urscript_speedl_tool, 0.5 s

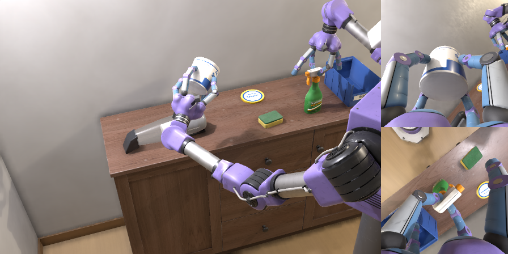R 480 1017 1680, -19 98 -9, -43 0 90, 18, tips 0 -18 178, 126 0 172, 0 19 178, -126 0 172. L -32 891 1460, 38 -35 86, 88 -14 -45, 98, tips 0 59 178, 59 0 178, 0 -58 178, -57 0 178. Camera 2031, -5 61 79, 100 8 0

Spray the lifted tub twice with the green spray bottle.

speedl(in_tool([0.007, 0.000, -0.031, -0.01, 0.00, 0.05]), a=5) # right
rq_move(251) # right
set_thumb([0.000, 0.000, 0.000]) # right
set_index([-0.014, 0.000, 0.005]) # right
set_middle([0.000, 0.000, 0.000]) # right
set_ring([0.006, 0.000, 0.002]) # right
speedl(in_tool([0.000, 0.000, 0.000, 0.00, 0.00, 0.00]), a=5) # left
rq_move(147) # left
set_thumb([0.000, 0.000, 0.000]) # left
set_index([0.000, 0.000, 0.000]) # left
set_middle([0.000, 0.000, 0.000]) # left
set_ring([0.000, 0.000, 0.000]) # left
